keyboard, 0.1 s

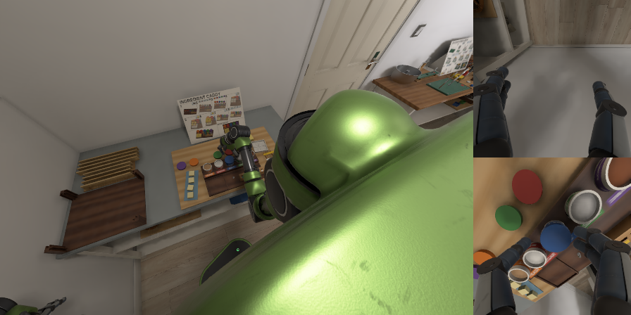R -44 768 549, 2 100 1, 92 -1 -40, 67, tips 0 -43 145, 12 41 146, -12 41 146. L -639 787 -178, -14 99 2, 25 6 -97, 126, tips 0 75 145, 12 -74 147, -12 -74 147. Base. Head -45 55. Camera 871, 0 82 57, 100 0 0

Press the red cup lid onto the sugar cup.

R> a1 f10 w20 q4
